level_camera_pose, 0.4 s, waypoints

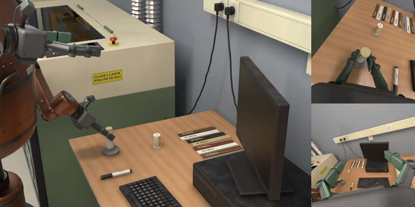R -185 312 1067, 76 25 60, 61 2 -79, 138. L -228 902 1695, 59 74 33, 49 0 -87, 29. Camera 994, -1 41 91, 100 3 0
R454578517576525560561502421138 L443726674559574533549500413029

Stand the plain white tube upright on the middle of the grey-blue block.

L443727674559574533549500413023
